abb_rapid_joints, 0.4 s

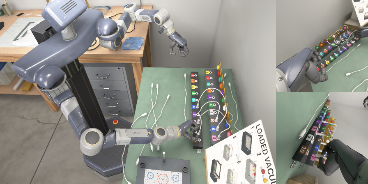R joints 19 73 -102 55 -7 11 15, 705 29 87, 87 19 -46, -18 98 6, 1, tips 18 34 107, 19 55 108, 7 45 62, -10 43 56, -22 42 51. L joints 93 92 -73 110 92 -66 34, 441 349 259, 4 -25 -97, -99 -17 0, 17, tips 17 -25 106, 17 -69 107, 6 -44 74, -10 -40 66, -22 -39 60. Torso joints 553. Base. Camera 792 -530 1032, -41 53 -74, 85 51 -11
T_ROB_R: MoveAbsJ [18.5,72.5,-102.1,55.4,-7.2,11.0,15.1], vmax, fine, tool0;
T_ROB_R: g_MoveTo 1.2;
T_ROB_R: Set_thumb [18.0,33.8,106.6];
T_ROB_R: Set_index [18.7,55.1,107.6];
T_ROB_R: Set_middle [6.7,45.1,62.5];
T_ROB_R: Set_ring [-10.0,42.8,55.8];
T_ROB_R: Set_little [-21.7,41.5,51.1];
T_ROB_L: MoveAbsJ [92.8,92.4,-72.5,110.2,91.5,-66.4,34.2], vmax, fine, tool0;
T_ROB_L: g_MoveTo 16.7;
T_ROB_L: Set_thumb [17.1,-24.7,106.2];
T_ROB_L: Set_index [17.0,-69.2,107.4];
T_ROB_L: Set_middle [6.4,-43.6,74.1];
T_ROB_L: Set_ring [-10.0,-40.1,66.2];
T_ROB_L: Set_little [-21.7,-38.7,59.6];
Set_torso [552.5];
Set_base [0.0,0.0,0.0];

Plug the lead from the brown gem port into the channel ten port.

T_ROB_R: MoveAbsJ [15.3,68.9,-98.8,48.7,-7.9,13.9,12.2], vmax, fine, tool0;
T_ROB_R: g_MoveTo 0.0;
T_ROB_R: Set_thumb [17.7,39.4,103.7];
T_ROB_R: Set_index [19.8,49.5,104.6];
T_ROB_R: Set_middle [6.7,44.3,63.2];
T_ROB_R: Set_ring [-10.5,42.4,56.0];
T_ROB_R: Set_little [-21.0,40.6,51.9];
T_ROB_L: g_MoveTo 16.8;
T_ROB_L: Set_thumb [17.1,-24.6,106.2];
T_ROB_L: Set_index [16.8,-69.7,107.2];
T_ROB_L: Set_middle [5.7,-43.5,74.5];
T_ROB_L: Set_ring [-10.1,-40.1,65.7];
T_ROB_L: Set_little [-21.4,-38.6,59.6];
